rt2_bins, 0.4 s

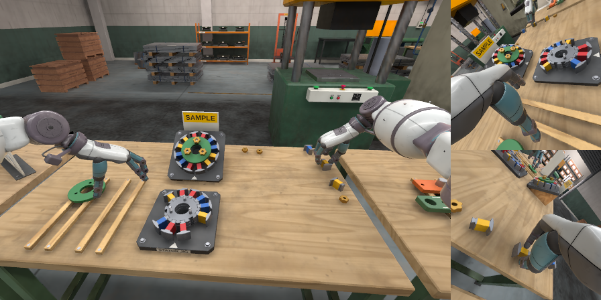R 965 -354 31, 17 0 -99, -1 100 0, 13, tips 22 34 153, 23 81 155, 8 54 93. L 721 370 77, 1 -1 -100, -64 76 -1, 119, tips 21 14 152, 30 -128 154, 5 -130 154. Base. Head 4 32. Camera 238 6 519, 85 6 -53, 7 -100 0

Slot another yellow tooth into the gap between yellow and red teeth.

0 128 128 128 128 128 128 240 128 132 128 129 125 128 128 128 128 128 128 128 128 128 128 0 128 128 128 128 128 128 128 128 128 128 128 128 128 128
